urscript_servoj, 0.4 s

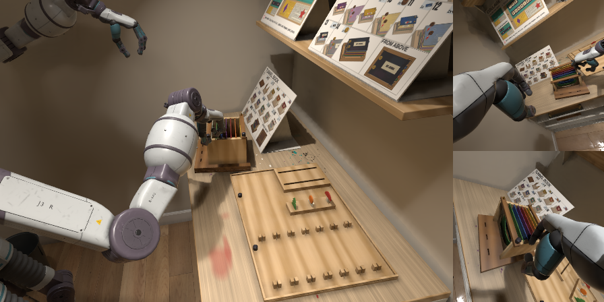R joints 61 16 -47 96 26 -78 26, 770 64 163, 8 1 -100, 91 41 8, 12, tips 24 35 134, 26 82 135, 8 54 93. L joints 73 81 -35 124 75 -76 34, 588 394 462, 11 -1 -99, -99 11 -11, 30, tips 21 -33 153, 30 -83 155, 6 -83 155. Torso joints 532. Base. Camera 408 -855 746, 34 77 -54, 90 -44 -5
servoj([1.0635, 0.2847, -0.8239, 1.6711, 0.4589, -1.3535, 0.4599]) # right
rq_move(229) # right
set_thumb([0.024, 0.035, 0.134]) # right
set_index([0.026, 0.082, 0.135]) # right
set_middle([0.008, 0.054, 0.093]) # right
servoj([1.2827, 1.4170, -0.6167, 2.1717, 1.3073, -1.3273, 0.6011]) # left
rq_move(191) # left
set_thumb([0.021, -0.033, 0.153]) # left
set_index([0.030, -0.083, 0.155]) # left
set_middle([0.006, -0.083, 0.155]) # left
set_torso([0.532])
set_base([0.000, 0.000, 0.0000])

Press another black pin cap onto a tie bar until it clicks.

servoj([1.0365, 0.4563, -0.7986, 1.5661, 0.9132, -1.1148, -0.1146]) # right
set_thumb([0.024, 0.036, 0.133]) # right
servoj([1.2830, 1.4163, -0.6169, 2.1711, 1.3068, -1.3286, 0.6005]) # left
set_base([0.000, 0.000, -0.0001])
